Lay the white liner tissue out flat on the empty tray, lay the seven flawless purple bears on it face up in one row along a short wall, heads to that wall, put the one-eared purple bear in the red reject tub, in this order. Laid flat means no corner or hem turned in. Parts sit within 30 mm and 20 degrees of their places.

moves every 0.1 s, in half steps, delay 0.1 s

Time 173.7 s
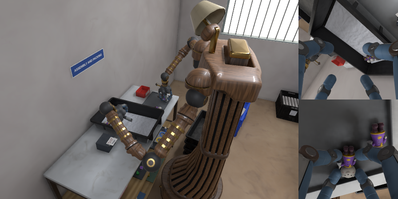C535 R543809689506600507599493510040t500471679i530500679m501531681r469498680e605668722 L453742536525576560463565433081t500551679i551500679m500450679r449500679e506735431

Rt500503497i495499496m498490495r509502495
Rr510501496
Rr509501497
Ri496500498m497492497r508502497
hold
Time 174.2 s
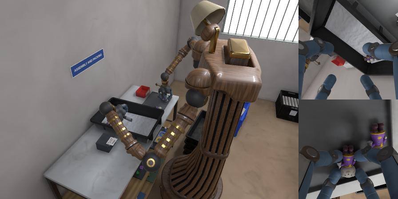C535 R543809689506600507599493510039t500472679i529500678m502530679r469498679e605668722 L453742536525576560463565433081t500551679i551500679m500450679r449500679e506735431

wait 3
R500498497
hold
Ri497499499m496492497r508503497
hold
hold
R498474494
R492446491500504500500
R478426482500518503500
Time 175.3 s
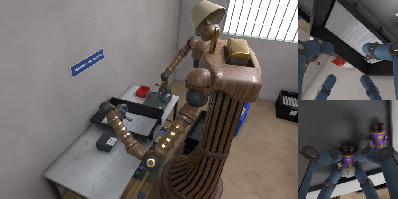C535 R542808689506600507599493510039t500472679i529500678m502530680r469498679e605667722 L453742536525576560463565433081t500551679i551500679m500450679r449500679e506735431

R462418472498534504500
R448418465498544504500m495492497r508504497
R439424459497550505500
R432432457497552505500
R428438455497554505500
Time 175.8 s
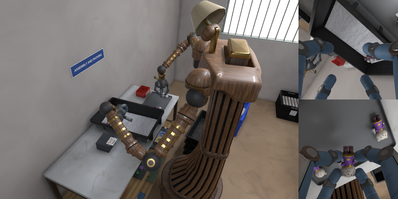C535 R531787682504600505597497478039t500472679i529501678m502531680r469498679e603658721 L453742536525576560463565433081t500551679i551500679m500450679r449500679e506735431

R421452450497554505500e436508497
R416466447497554505500
R412482445495554504500
R412492442494552505500
R412496445494552505500
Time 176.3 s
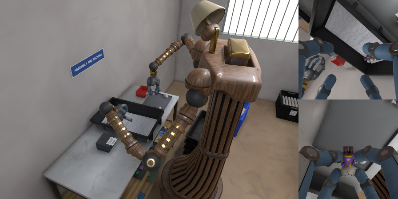C535 R509776668501600500574499433039t500472679i529501678m502531680r469498679e587661721 L453742536525576560462564433081t500551679i551500679m500450679r449500679e506735431

R412498445494552502500e418534484
R414500444494552502500
R412498442494552502500
R412498445494554502500
R413498447494554502500e422532468
